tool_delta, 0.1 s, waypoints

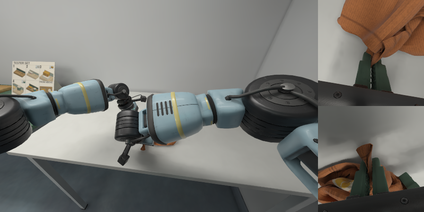R -62 378 321, 9 87 49, -98 -1 20, 6. L -104 380 422, 34 94 0, 0 1 -100, 4. Base. Head 0 31. Camera 1215, 0 52 85, 100 0 0

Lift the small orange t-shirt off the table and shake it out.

R479491467501500500501 L509502461500500500499 B500500500
